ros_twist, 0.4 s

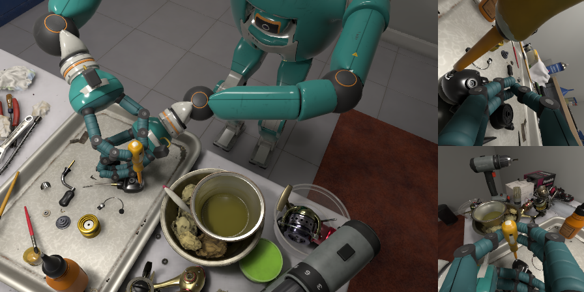R 784 -20 896, 32 84 -44, 92 -38 -7, 16, tips 0 -18 145, 12 15 145, -12 16 146. L 796 -94 782, 81 -46 -35, 1 -60 80, 0, tips 0 7 145, 12 -1 145, -12 -1 146. Camera 1026 223 1375, -55 -20 -81, -46 88 9

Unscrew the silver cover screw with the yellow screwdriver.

right_twist: {linear: {x: 0.001, y: 0.000, z: 0.018}, angular: {x: 0.00, y: 0.00, z: -0.34}}
right_gripper: {position: 0.001}
right_thumb: {thumb_x: 0.000, thumb_y: -0.012, thumb_z: 0.010}
right_index: {index_x: 0.000, index_y: 0.012, index_z: 0.007}
right_middle: {middle_x: 0.000, middle_y: 0.012, middle_z: 0.007}
left_twist: {linear: {x: 0.000, y: 0.000, z: 0.000}, angular: {x: 0.00, y: 0.00, z: 0.00}}
left_gripper: {position: 0.000}
left_thumb: {thumb_x: 0.000, thumb_y: 0.000, thumb_z: 0.002}
left_index: {index_x: 0.000, index_y: 0.000, index_z: 0.000}
left_middle: {middle_x: 0.000, middle_y: 0.000, middle_z: 0.000}
